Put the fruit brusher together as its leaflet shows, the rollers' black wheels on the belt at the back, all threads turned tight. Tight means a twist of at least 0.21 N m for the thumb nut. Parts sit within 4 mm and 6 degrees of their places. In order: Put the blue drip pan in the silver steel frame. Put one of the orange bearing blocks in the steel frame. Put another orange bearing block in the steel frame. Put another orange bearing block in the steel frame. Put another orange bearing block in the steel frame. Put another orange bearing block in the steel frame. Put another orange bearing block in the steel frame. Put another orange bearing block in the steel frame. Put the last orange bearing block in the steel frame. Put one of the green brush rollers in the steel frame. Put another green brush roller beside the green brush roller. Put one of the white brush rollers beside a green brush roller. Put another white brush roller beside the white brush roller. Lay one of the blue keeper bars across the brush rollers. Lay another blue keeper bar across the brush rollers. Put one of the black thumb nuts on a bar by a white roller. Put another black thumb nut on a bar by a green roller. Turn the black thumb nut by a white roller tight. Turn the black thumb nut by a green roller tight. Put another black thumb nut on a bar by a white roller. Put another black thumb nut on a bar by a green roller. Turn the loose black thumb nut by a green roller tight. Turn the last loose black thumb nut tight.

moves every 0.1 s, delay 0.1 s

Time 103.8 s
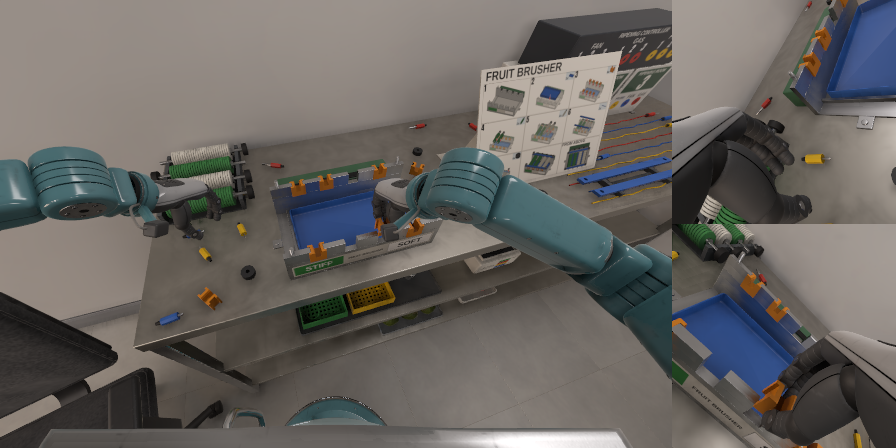C551 R526595329500600501469499595016t515531624i520562625m504562625e599572283 L436597331500600500468500405036t515478624i521428625m504428625e373531264 E500552

R500504502
R500506501
R500506500
R500506500
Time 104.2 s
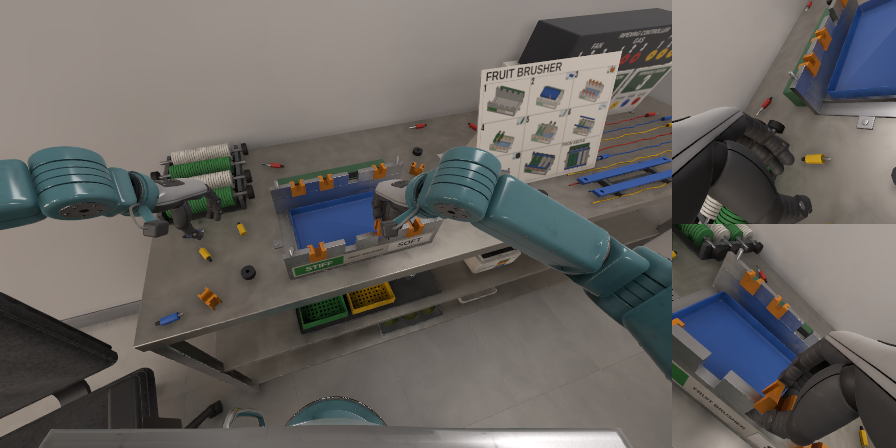C551 R526596329498600499470501596016t515531624i520562625m504562625e599572283 L436597331500600500468500405036t515478624i521428625m504428625e373531264 E500552

R500506501
R500506501
R500506500
R500506500
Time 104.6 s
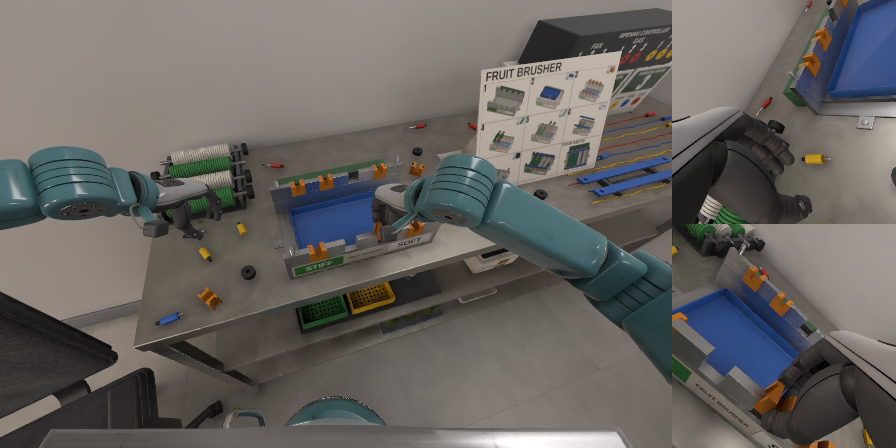C551 R526599329498600499470501596016t515531624i520562625m504562625e600573282 L436597331500600500468500405036t515478624i521428625m504428625e373531264 E500552

R500506501
R500505501
R500505500
R500506500
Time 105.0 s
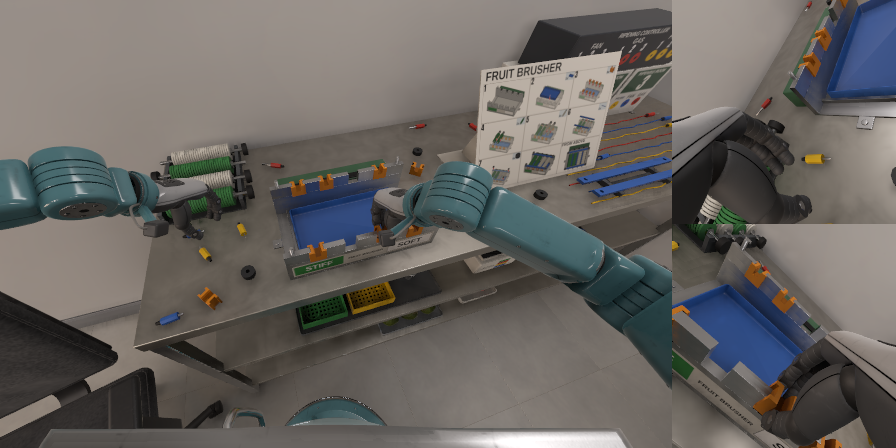C551 R526601329498600499470501596016t515531624i520562625m504562625e600574281 L436597331500600500468500405036t515478624i521428625m504428625e373531264 E500552

R500507501
R500506501
hold
hold
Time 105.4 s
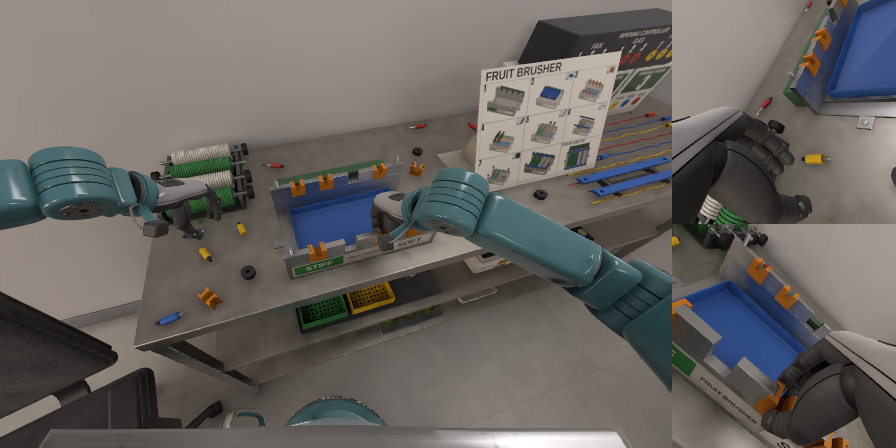C551 R526603329498600499470500596016t515531624i520562625m504562625e600575281 L436597331500600500468500405036t515478624i521428625m504428625e373531264 E500552

R500500501
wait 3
R500500500
hold
hold
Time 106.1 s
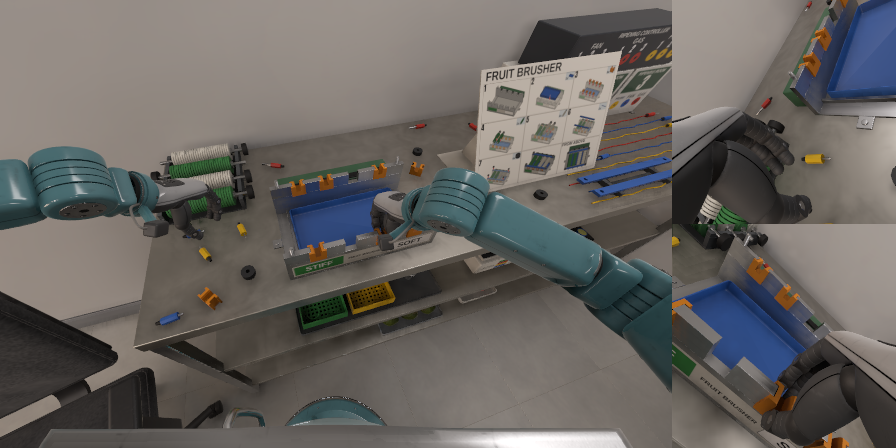C551 R526603329498600499470501596016t515531624i520562625m504562625e600575280 L436597331500600500468500405036t515478624i521428625m504428625e373531264 E500552

hold
Ri500490497m500495499
Rt501509498i500495499m500498500
Rt500499500i499500500m500500499
Ri500501500m500501500
Rt500499500i500501500m500502500
Rt500498500i500502500m500502500
Rt500497500i500503500m500503500
Rt500495500i500505500m500504500
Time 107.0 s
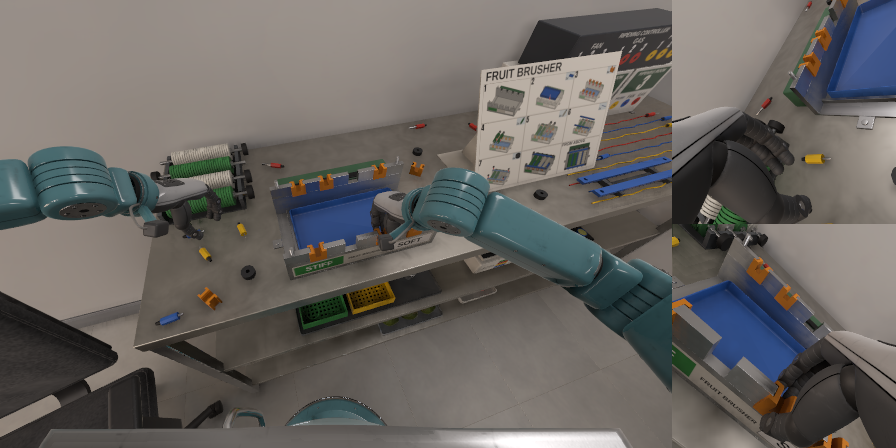C551 R526603329498600499470501596022t514528625i520564625m504565625e600575280 L436597331500600500468500405036t515478624i521428625m504428625e373531264 E500552

Rt501497500m500504500
hold
hold
R500493500
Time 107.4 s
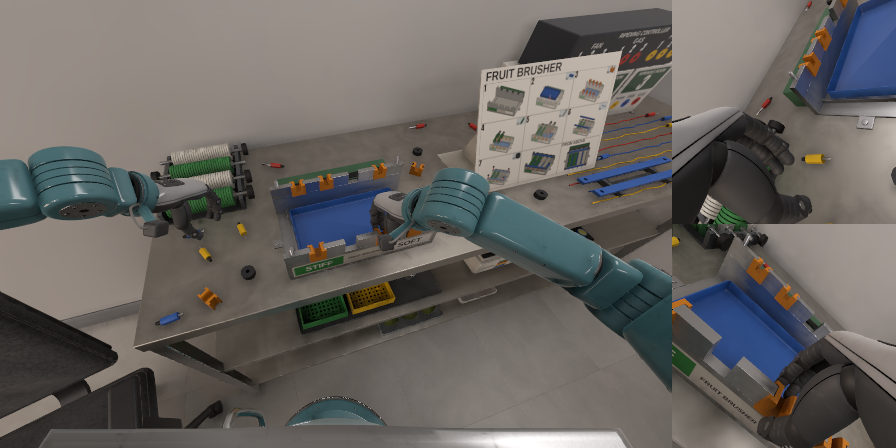C551 R526603329498600499470501596030t515524625i521569625m504569625e600575280 L436597331500600500468500405036t515478624i521428625m504428625e373531264 E500552

R500481500i501500500
R506466503500502500500t500497500i501503500m500503500
R514454506500505500500
R527457511500510499500i500503500
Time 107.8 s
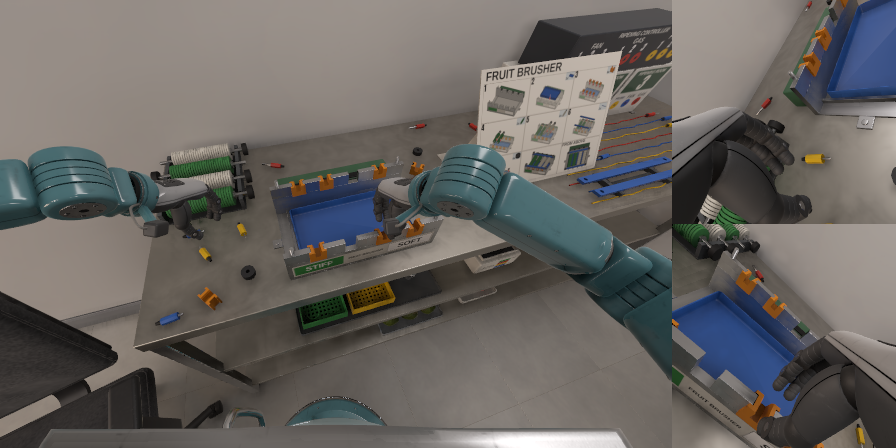C551 R528593330498600499473500596032t515523625i521570625m504571625e600572283 L436597331500600500468500405036t515478624i521428625m504428625e373531264 E500552

R541470517500515499500
R551483521500519499500
R556491523500520499500
R555497522500520499500e521489487
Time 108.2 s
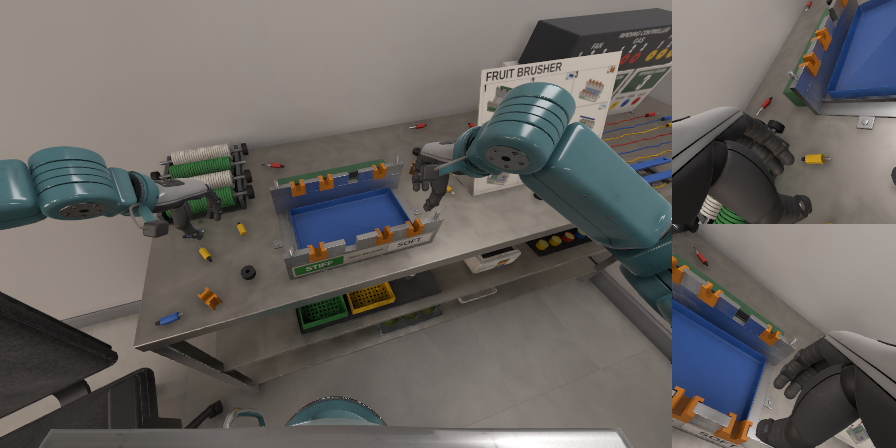C551 R546581337499600500496500600036t515521625i521572625m504572625e605565283 L436597331500600500468500405036t515478624i521428625m504428625e373531264 E500552

R553501521500520499500e518491488
R540509517501515499500e512497489
R521519509501508499500
R507518503
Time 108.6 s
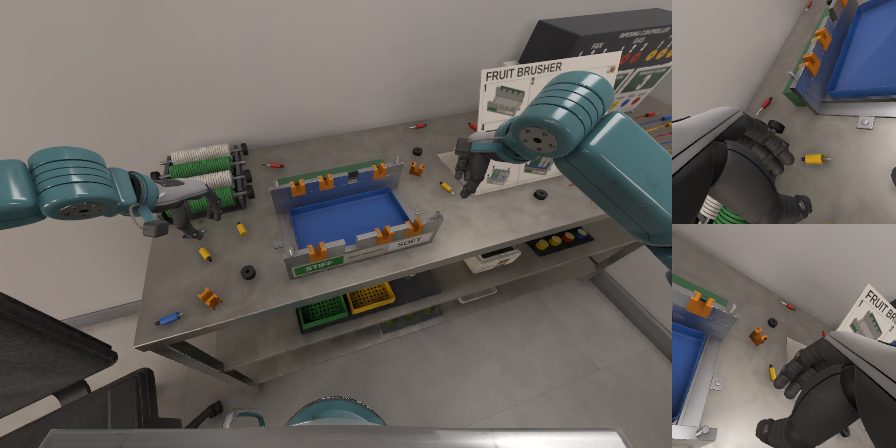C551 R565583345499600500520500598036t515521625i521572625m504572625e613561278 L436597331500600500468500405036t515478624i521428625m504428625e372531264 E500552

R502509501500501499500
hold
hold
hold
B503496505
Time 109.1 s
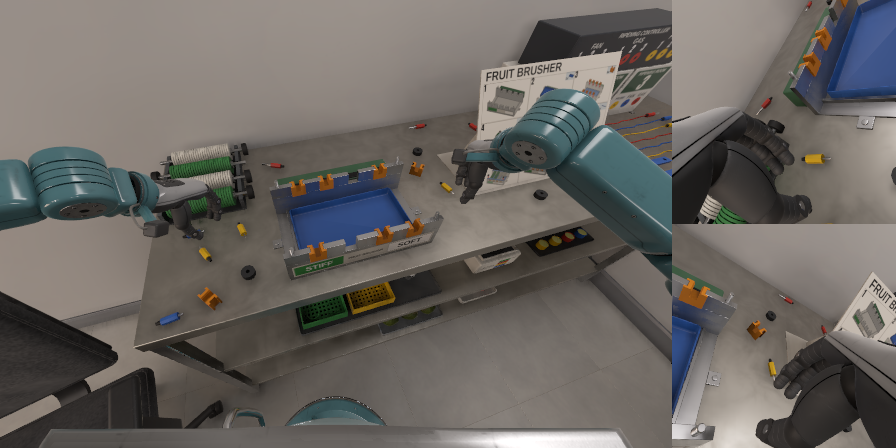C551 R567587346500600500522500598036t515521625i521572625m504572625e614563276 L436597331500600500468500405036t515478624i521428625m504428625e373531264 E500552

B510487517
B519475533
B528465546
R502501501 B533459554
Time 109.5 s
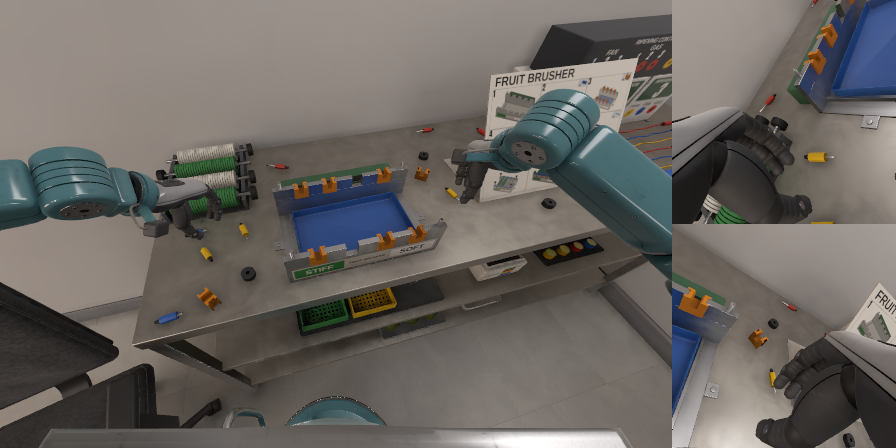C551 R567586346500600500522500598036t515521625i521572625m504572625e615563280 L437597331500600500468500405036t515478624i521428625m504428625e374531264 E500552

B535458557
B533460555
B528466547
B520475534
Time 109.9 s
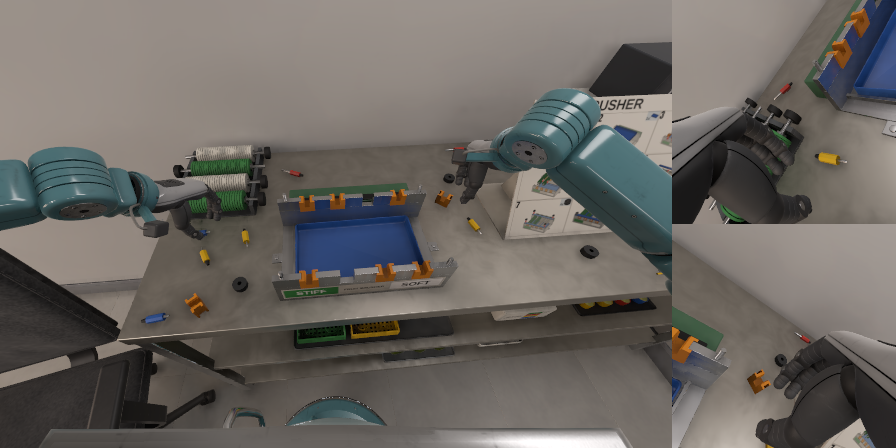C551 R566587346500600500522500598036t515521625i521572625m504572625e613563276 L436597331500600500468500405036t515478624i521428625m504428625e372531264 E500552

B511487518
hold
hold
hold
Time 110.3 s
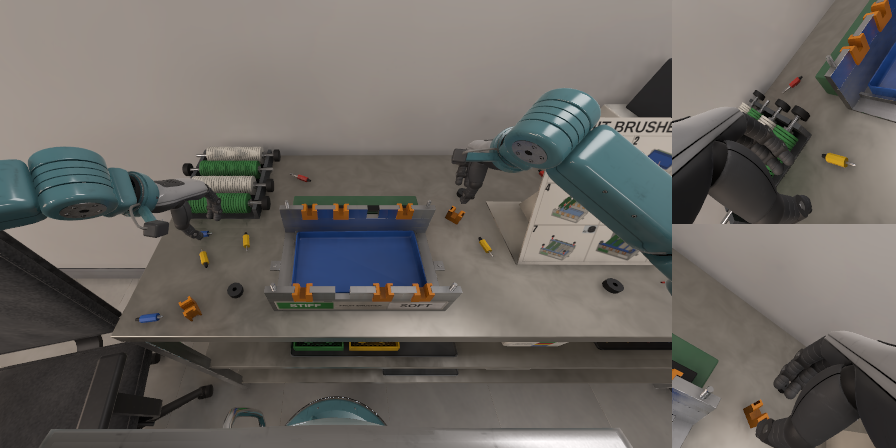C551 R566587346500600500522500598036t515521625i521572625m504572625e613563276 L436597331500600500468500405036t515478624i521428625m504428625e372531264 E500552

hold
hold
hold
hold
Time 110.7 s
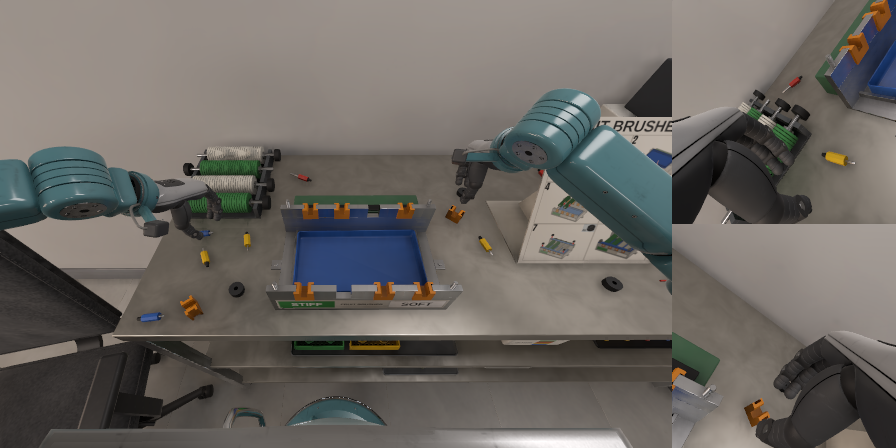C551 R567587346500600500522500598036t515521625i521572625m504572625e614563276 L436597331500600500468500405036t515478624i521428625m504428625e373531264 E500552

L498504488500506500500
L497509475500512500500
L494513460500518500500
L493516451500523500500
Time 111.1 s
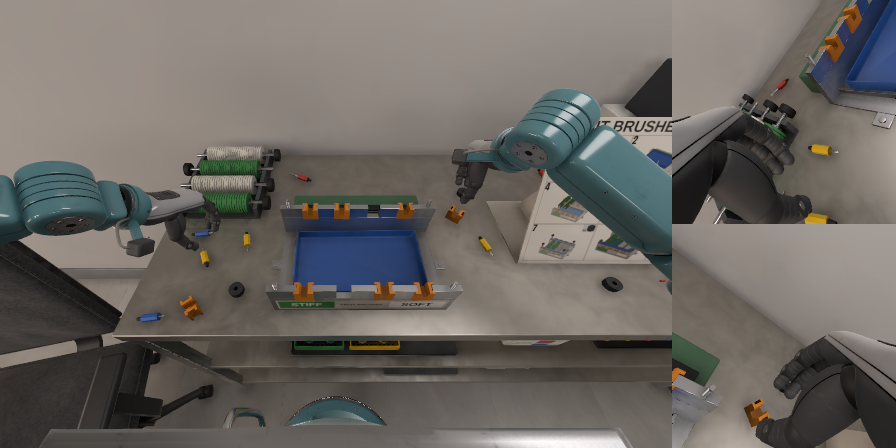C551 R567587346500600500522500598036t515521625i521572625m504572625e614563276 L435599324500600500457500410036t515478624i521428625m504428625e371532259 E500552

L493518447500525500500
L493517449500524500500
L494514459500519500500
L496510472499514500500
